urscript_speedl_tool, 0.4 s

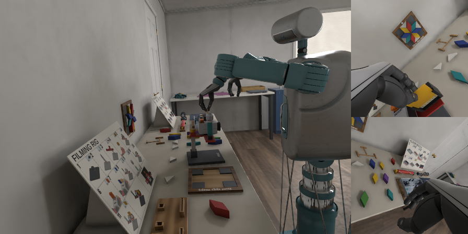R 355 168 1416, -1 100 0, -54 0 84, 31, tips 15 24 124, 24 69 126, 7 70 125. L 154 210 1223, -3 100 -6, 100 4 3, 0, tips 16 -41 124, 24 -53 126, 7 -54 125. Base. Camera 454, -2 19 98, 100 8 0

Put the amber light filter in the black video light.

speedl(in_tool([0.000, 0.000, 0.000, 0.00, 0.00, 0.00]), a=5) # right
rq_move(172) # right
set_thumb([0.000, 0.000, 0.000]) # right
set_index([0.000, 0.000, 0.000]) # right
set_middle([0.000, 0.000, 0.000]) # right
speedl(in_tool([0.002, -0.001, 0.054, 0.00, 0.00, 0.00]), a=5) # left
rq_move(255) # left
set_thumb([0.000, 0.000, 0.000]) # left
set_index([0.000, 0.000, 0.000]) # left
set_middle([0.000, 0.000, 0.000]) # left
set_base([0.000, 0.000, 0.000])
